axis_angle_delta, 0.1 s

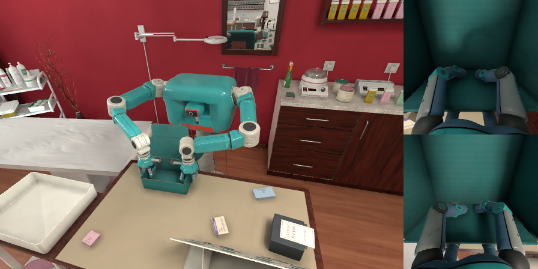R 505 -131 39, -1 0 -100, 78 -63 -1, 11, tips 0 -18 118, 19 0 119, 0 6 119, -6 0 120. L 481 98 40, 0 1 -100, -63 -78 -1, 11, tips 0 19 119, 20 0 119, 0 -5 122, -5 0 121. Base. Camera 1163 422 817, -78 -29 -56, -32 95 -4

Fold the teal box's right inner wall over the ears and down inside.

right position: -0.1 0.1 -0.5; rotation: 0.48 0.68 -0.55 0.5; gripper: 0.0; thumb: 0.0 1.5 -0.9; index: -2.7 0.0 -1.8; middle: 0.0 -3.0 -2.7; ring: 3.2 0.0 -3.0
left position: 0.0 -0.4 0.2; rotation: -0.99 0.04 0.13 0.5; gripper: 1.2; thumb: 0.0 0.2 0.0; index: 0.2 0.0 0.0; middle: 0.0 -0.2 0.0; ring: -0.2 0.0 0.0
base: 0.0 0.0 0.0
